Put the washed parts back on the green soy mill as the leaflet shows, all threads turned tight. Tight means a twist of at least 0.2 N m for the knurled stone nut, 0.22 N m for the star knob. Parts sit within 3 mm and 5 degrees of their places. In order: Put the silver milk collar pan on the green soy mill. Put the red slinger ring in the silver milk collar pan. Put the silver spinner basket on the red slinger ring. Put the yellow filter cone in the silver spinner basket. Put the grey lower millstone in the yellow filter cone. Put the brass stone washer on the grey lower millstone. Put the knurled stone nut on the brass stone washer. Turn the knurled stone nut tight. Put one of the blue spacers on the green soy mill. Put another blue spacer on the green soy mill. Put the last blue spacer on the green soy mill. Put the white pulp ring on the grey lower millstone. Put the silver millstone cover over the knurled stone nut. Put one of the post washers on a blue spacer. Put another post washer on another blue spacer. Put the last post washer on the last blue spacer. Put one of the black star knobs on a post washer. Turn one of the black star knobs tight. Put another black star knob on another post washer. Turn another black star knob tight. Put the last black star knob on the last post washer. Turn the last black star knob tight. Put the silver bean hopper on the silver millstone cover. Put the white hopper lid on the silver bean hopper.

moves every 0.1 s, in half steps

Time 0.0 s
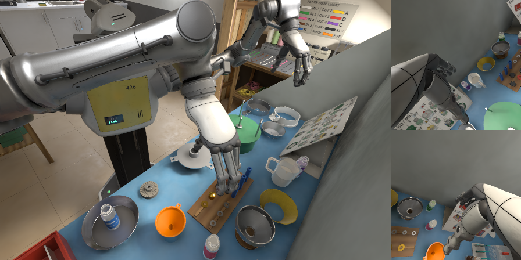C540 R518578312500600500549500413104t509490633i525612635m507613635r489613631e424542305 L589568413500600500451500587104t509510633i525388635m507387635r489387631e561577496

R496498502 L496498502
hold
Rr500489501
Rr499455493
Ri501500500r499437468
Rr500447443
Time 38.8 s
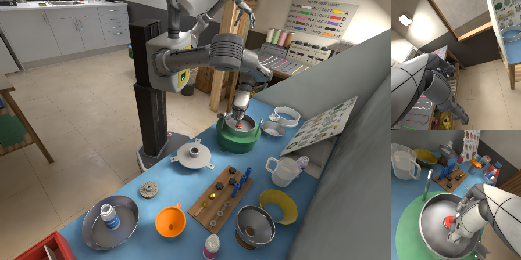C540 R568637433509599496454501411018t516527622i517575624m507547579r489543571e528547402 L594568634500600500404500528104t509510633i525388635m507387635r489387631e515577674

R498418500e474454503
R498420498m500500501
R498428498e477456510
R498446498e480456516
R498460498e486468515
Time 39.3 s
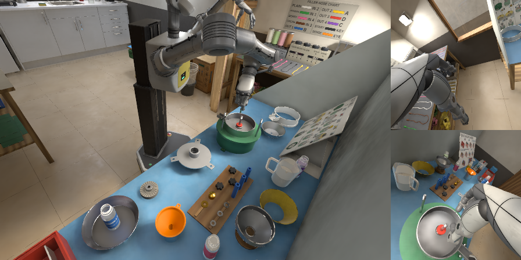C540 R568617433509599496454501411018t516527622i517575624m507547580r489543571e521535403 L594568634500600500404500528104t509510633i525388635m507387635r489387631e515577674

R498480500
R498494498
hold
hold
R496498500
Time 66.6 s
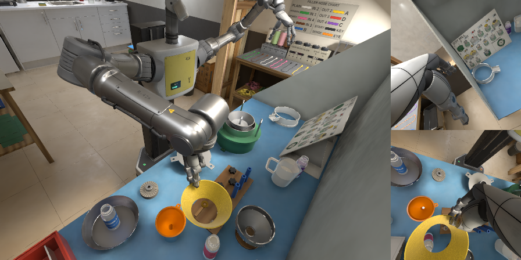C540 R510616327520587455466549580000t517544634i526556636m507558635r489546560e436547362 L630568544500600500427500568104t509510633i525388635m507387635r489387631e577577615

R524486557500466500500t500516494
R531482570500458498500t500516494
R536480580500452498500t500516494m499494497
R537480586500448500500t500516494
R539480587500446500500t500516494e531480509
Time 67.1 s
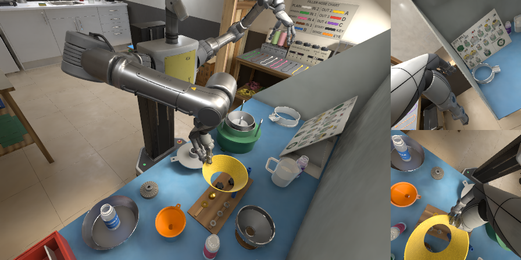C540 R520612347537586466437550560000t517544634i526556636m507557635r489546560e439544363 L630568544500600500427500568104t509510633i525388635m507387635r489387631e577577615

R541480587502446500500t500516494e537478510
R541480589502446500500t500516494
R541480589502446500500t500516494
R539480587500446500500t500516494
R541480585500446498500t500516494m500495498
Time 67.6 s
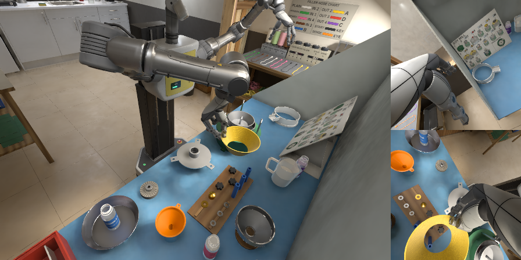C540 R533607372548587488416550521000t517544634i526556636m507557635r489546560e449539366 L630568544500600500427500568104t509510633i525388635m507387635r489387631e577577615

R541480587502446498500t500516494e553484516
R541480587502446500500t500516494e556482520
R543480587502444500500t500516494
R543480585500446498500t500516494
R543480585500446498500t500516494
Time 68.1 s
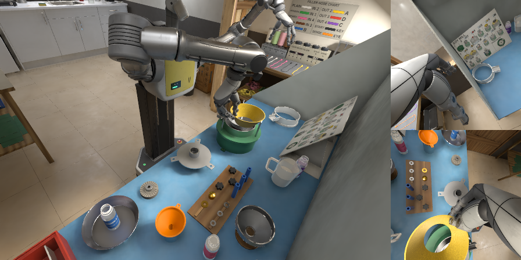C540 R546602397547587515417550476000t517544634i526556636m507558635r489546560e465535371 L630568545500600500427500568104t509510633i525388635m507387635r489387631e577577615

R543484587502446498500t500516494
R541496585502448498500t500516494e567496529
R538512575500452500500t500516494e562500527
R526530553500458498500t500516494
R515548532502466498500t500516494
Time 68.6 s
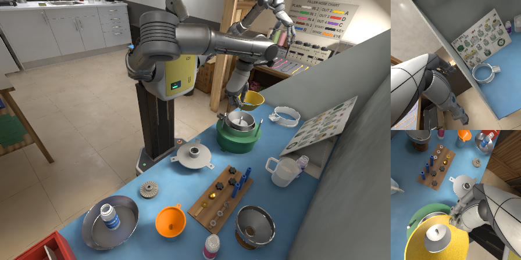C540 R557603418535587535436550441000t517544634i526556636m507558635r489546560e481535377 L631568545500600500427500568104t509510633i525388635m507387635r489387631e577577615

R505560513502482498500t500516494
R498562502t500516494
R496560498t500516494m499494497
R496554500500500500500t500516494
R496542500t500516494
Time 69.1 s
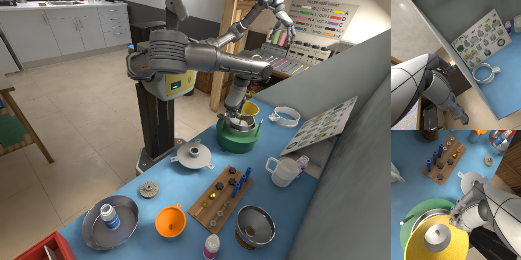C540 R558620420533586538442550436000t517544634i526556636m507558635r489546560e486543375 L630568544500600500427500568104t509510633i525388635m507387635r489387631e577577615

R496530500t500516494
R498518500t500516494e508504503
R496510500t500516494
Rt500516494
Rt500516494m500495498
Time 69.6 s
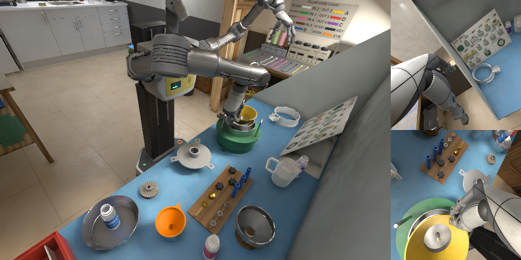C540 R558625420533586538442550436000t517544634i526556636m506557635r489546560e487545375 L630568545500600500427500568104t509510633i525388635m507387635r489387631e577577615

Rt500516494
Rt500516494
Rt500516494
Rt500516494
Rt500516494
R496498498t500516494
Rt500516494
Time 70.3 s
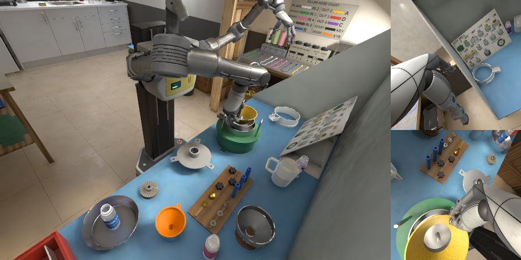C540 R558625420533586538442550436000t517544634i526556636m507558635r489546560e487545375 L630568544500600500427500568104t509510633i525388635m507387635r489387631e577577615

Rt500516494
Rt500516494
Rt500516494
R496508502t500516494
R496518502t500516494
R496524502t500516494
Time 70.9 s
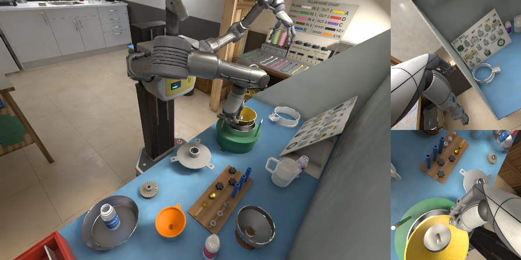C540 R557628420533586538442550436000t517544634i526556636m507558635r489546560e487546374 L630568545500600500427500568104t509510633i525388635m507387635r489387631e577577615

R498524500t500516494
R498518500t500516494
R496508500t500514495i497492497
R496502500t500506498i499496499m500498499
Rt500499500i501500500m500501500
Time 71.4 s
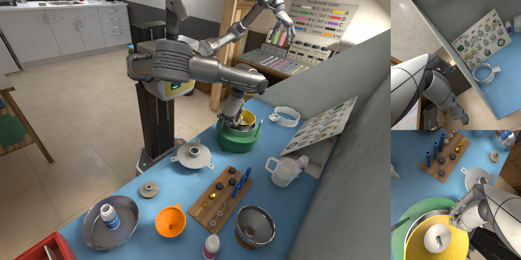C540 R557631420533586538442550436000t517543634i526556636m507558635r489546560e488548374 L630568544500600500427500568104t509510633i525388635m507387635r489387631e577577615

Ri500501500
Rm500501500
Rt500500499m500502500
Rt500499499i500502499m500503500
Rt499494500i500508500m500507501r500499502
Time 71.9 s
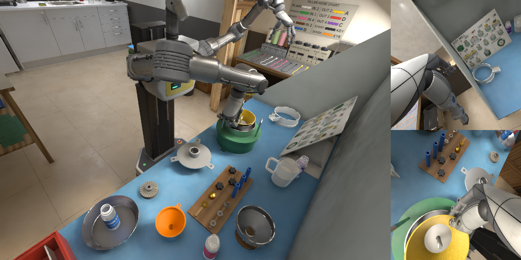C540 R557631420533586538442550436002t517541634i526558635m507560635r489546560e488548374 L630568544500600500427500568104t509510633i525388635m507387635r489387631e577577615

Rt498491500i500510499m500511500r500498505
Rt498491501i500511500m500513500r500499506
Ri500506500m500506500r500499506
Rm500501500r500499506
Rm500498500
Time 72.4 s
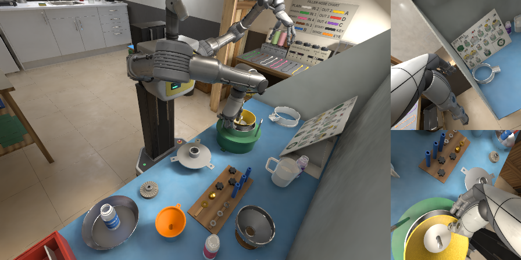C540 R557631420533586538442550436023t515531635i526570635m507571635r489544569e488548374 L630568544500600500427500568104t509510633i525388635m507387635r489387631e577577615

Rm500498500
Rr500500501
hold
Ri499500500
hold
R498482502
R498460502
R496442500
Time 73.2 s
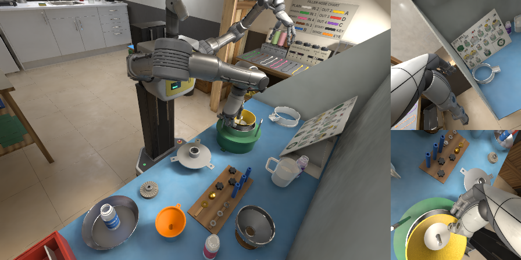C540 R558627420533586538442550436023t515531635i525570635m507570635r489544571e488546374 L630568544500600500427500568104t509510633i525388635m507387635r489387631e577577615

R496436500
R498434500
R496436500500502500500
R483450488498504502500t499497500i500504500m500504500e481472506
R467470474496506504500t499493499i500507500m500507500
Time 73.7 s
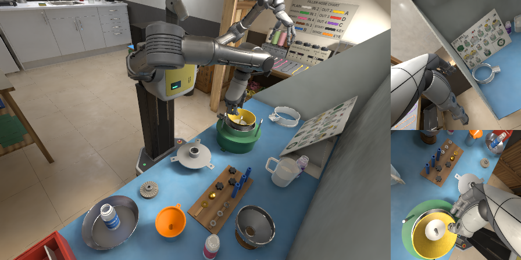C540 R556611419533587537440550437024t515531635i525571635m507570635r489544571e483539376 L631568545500600500427500568104t509510633i525388635m507387635r489387631e577577615

R446492460493508505500t498490499i500510500m500510500
R431514448491512507500
R424526442491514509500
R424528442493514509500e446504478
R424528442491512509500
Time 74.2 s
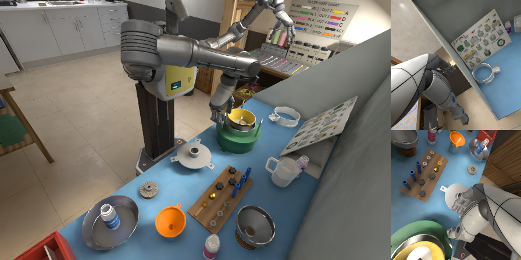C540 R539614405531591528431541441044t514521634i525581635m507580635r489544571e468538370 L630568544500600500427500568104t509510633i525388635m507387635r489387631e577577615

R422528441491514511500
R420528439491514511500
R420528439493514511500
R422528439493514511500e443510486
R424528440493514511500e447508490
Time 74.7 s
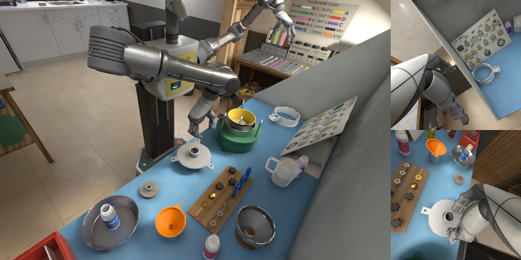C540 R517623389525595517420530448044t514521634i525581635m507580635r489544571e451541365 L630568544500600500427500568104t509510633i525388635m507387635r489387631e577577615

R424528442493512511500
R422530441493512511500
R422530441493514511500
R422528441493514511500
R424528440493514511500e450514499
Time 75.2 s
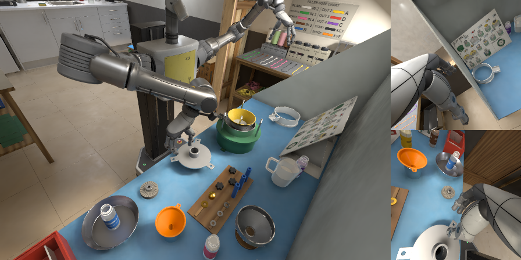C540 R496631372517598509412519457044t514521634i525581635m507580635r489544571e434546363 L630568544500600500427500568104t509510633i525388635m507387635r489387631e577577615

R424528440493514511500e452514501
R424528442493514511500e452516501
R422532441495512512500e456516501
R426538444495512512500e466518500
R433546449495514512500e476524495
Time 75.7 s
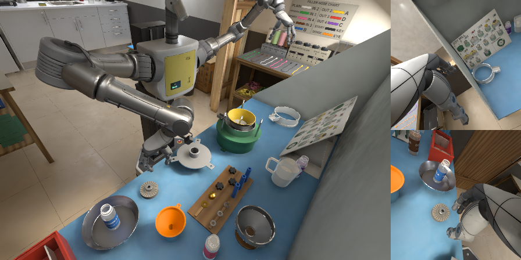C540 R475640356508600503406508468044t514521634i525581635m507580635r489544571e420551363 L630568544500600500427500568104t509510633i525388635m507387635r489387631e577577615

R448550460495512512500e495526491
R465550474495510510500e507518491
R481540488497506506500
R492526497498504504500
R498512502
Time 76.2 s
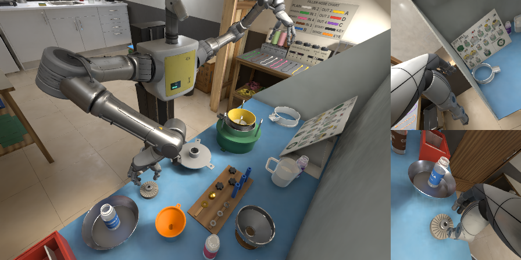C540 R466652350500600500403500475044t514521634i525581635m507580635r489544571e421556361 L630568544500600500427500568104t509510633i525388635m507387635r489387631e577577615

hold
R498500500
hold
hold
hold
R500508502
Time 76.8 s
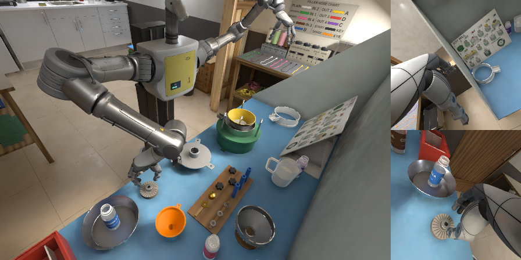C540 R466652350500600500403500476044t514521634i525581635m507580635r489544571e421556361 L630568544500600500427500568104t509510633i525388635m507387635r489387631e577577615

R500520502
R500528500
R500530500
R498530500
R498528502500500498500
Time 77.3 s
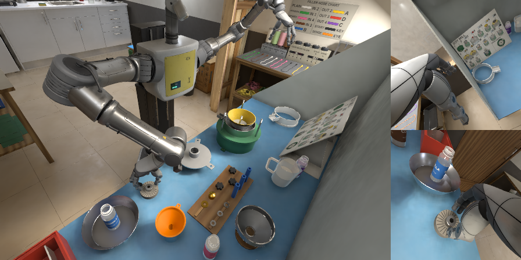C540 R467660350500600500403500476044t514521634i525581635m507580635r489544571e425559359 L630568544500600500427500568104t509510633i525388635m507387635r489387631e577577615

R498520502
R498512502
R500506500
R498504500
hold
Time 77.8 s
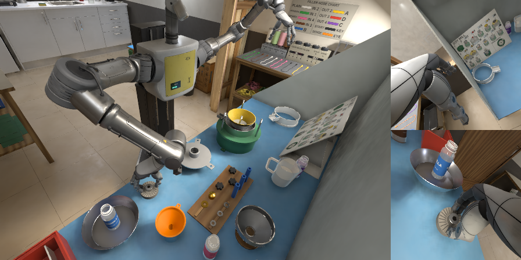C540 R467663350501600500403500475044t514521634i525581635m507580635r489544571e426561359 L630568544500600500427500568104t509510633i525388635m507387635r489387631e577577615

hold
Rt500501500i500498500m500498500
Rt501505500i500495500m500495500
hold
Ri500495500m500495500
Rt500503500i500495500m500495500
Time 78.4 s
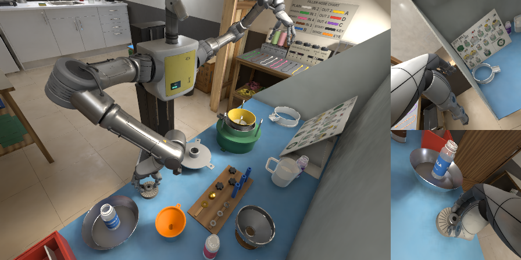C540 R467663350501600500403500475033t514525634i525575635m507574635r489544571e426561359 L630568544500600500427500568104t509510633i525388635m507387635r489387631e577577615

Ri500495500m500495500
Rt500503500i500495500m500495500
Rt500503500i500495500m500495500
Rt500503500i500495500m500495500
Rt501503501i500495500m500499500
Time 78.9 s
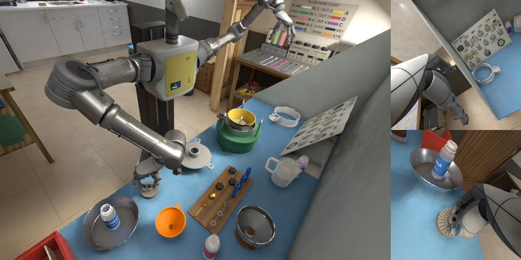C540 R467663350501600500403500475023t515528634i525567636m507567636r489544571e426561359 L630568544500600500427500568104t509510633i525388635m507387635r489387631e577577615

Rt500499500i500494500m500501500
Rt501511497i499495498m500494497r500500499
Rt502523493i498490496m499488495r500500497
Rt502520494i499493496m499491496
Rt502520494i499491497m499491497r500500497
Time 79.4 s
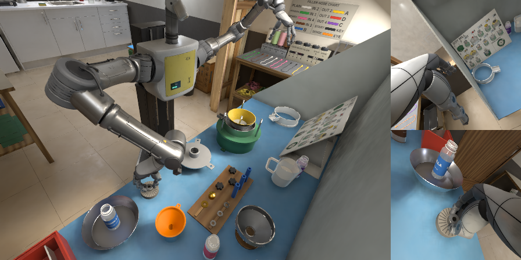C540 R467664350501600500403500475019t515531634i526565635m506566635r489544568e426561359 L630568544500600500427500568104t509510633i525388635m507387635r489387631e577577615

R498494502t502521493m500491496r500500497
R498490502t502521493i498490497m500490496r500500497
R500482500t502522493i497487496m500488496r500500497
R500474500t502523493m500488495r500501497
R498466502t502523492r500501497
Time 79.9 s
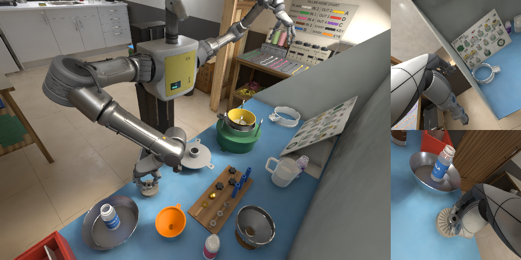C540 R467659350501600500403501475018t515531634i526566636m507566635r489544563e424559359 L630568544500600500427500568104t509510633i525388635m507387635r489387631e577577615

R498460502t502527491i497485495m500487494r500501497
R498462500t503530489i497484494m499485493r500501498
R500468500t503531488
R498482500t503530488r500502499
Rt502530488i497483493e506494501
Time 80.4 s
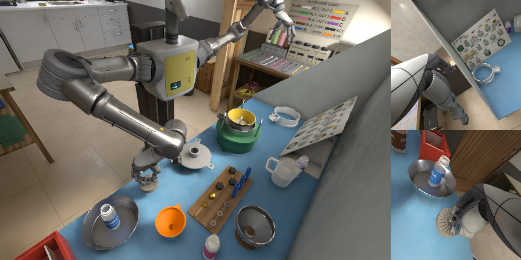C540 R467652350501600500403501476018t516532633i526566636m506565635r489546561e421557361 L630568544500600500427500568104t509510633i525388635m507387635r489387631e577577615

Rt502530489
Rt502530489
R498498502t502530488
Rt502530488
Rt502530488
R500498502t502530488
Rt502530488
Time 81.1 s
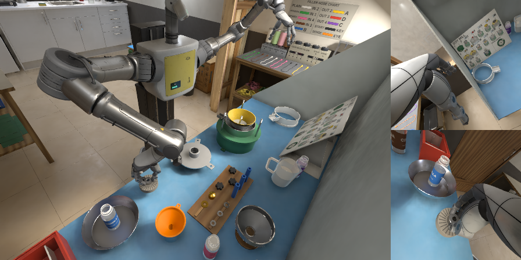C540 R467652350501600500403500475017t516532634i526565636m506565635r489547560e421556361 L630568544500600500427500568104t509510633i525388635m507387635r489387631e577577615

R498498502t502530488
Rt502530488
Rt502530488
R502486504t501530488
R505464507t501530489
R518444518500502500500t501530489
R537432534500504500500t501530488
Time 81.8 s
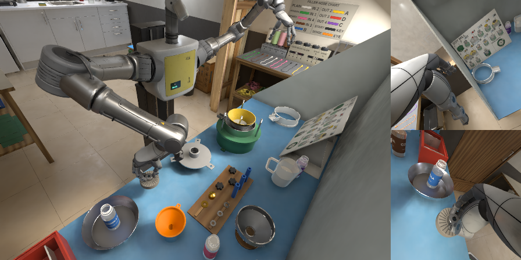C540 R469645352501600500403501476018t515532634i526565636m506565635r489547560e421554362 L630568544500600500427500568104t509510633i525388635m507387635r489387631e577577615

R553434548500504500500t501530488
R566442557500504500500t501530488e564472501
R574452562502504500500t501530488e578472500
R576458564502504500500t501530488e582480501
R575464566500504500500t501530489e588480505
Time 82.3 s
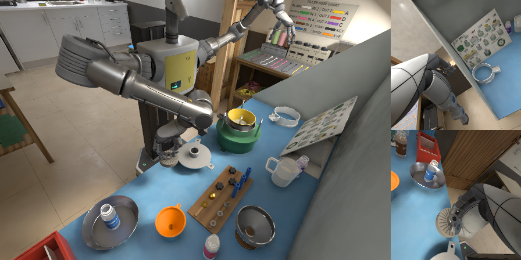C540 R487631367500600500402500480017t516532634i526565636m506565635r489547560e437547362 L630568544500600500427500568104t509510633i525388635m507387635r489387631e577577615

R575464566500504500500t501530489e589480510
R575464566502504500500t501530489e589482514
R575464566502504498500t501530488e586484519
R577464567500504498500t500530488e586484523
R575464566500504498500t500530488e588488527
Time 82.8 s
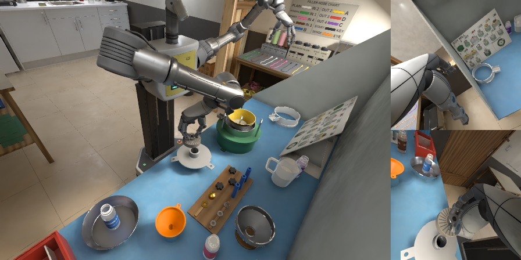C540 R508621385500600499401500484018t515532634i526565635m506565635r489547560e461541366 L630568544500600500427500568104t509510633i525388635m507387635r489387631e577577615

R575464566502504500500t500530488e587482535
R575464566502504500500t500530488e585466551
R575464566500504498500t500530489e580466557
R573464566500504498500t500530489e577480552
R574464564502504498500t500530489e575492550
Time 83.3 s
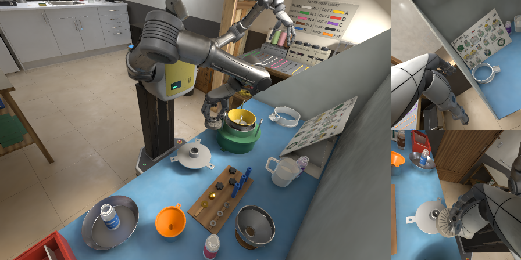C540 R530612403499600499401499487017t515532634i526565635m506565635r489547560e483534379 L630568545500600500426500568104t509510633i525388635m507387635r489387631e577577615

R576464564500504498500t500530488e574492556
R576466564500504498500t500530488e571480572
R575464566500504498500t500530488e568482576
R575466566500504498500t500530488e569498572
R575474566500504498500t499530489e569512568
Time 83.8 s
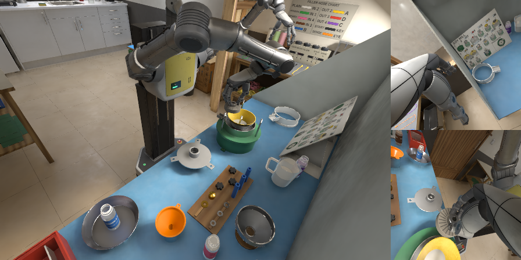C540 R552603421498600500400498491017t515532634i526565635m506565635r489547560e503531397 L630568545500600500426500568104t509510633i525388635m507387635r489387631e577577615

R572490562t499530489e567524566
R564512555500504498500t499530489e564534559
R548538541t499530488e552540542
R526560523t499530488e538542518
R507568507500502498500t499530488e524540503
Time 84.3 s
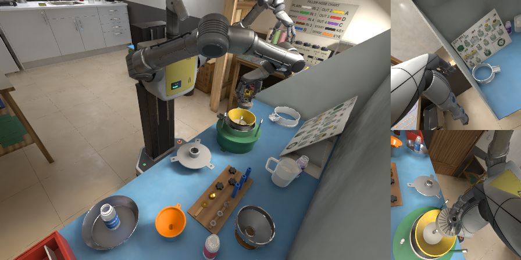C540 R567609434498600500400498494018t515531634i526565635m506565635r489547560e518540409 L631568545500600500427500568104t509510633i525388635m507387635r489387631e577577615

R498562500t499530488
R496548500t499530488
R498528500t499530489
R498514500t499530489
Rt499530489
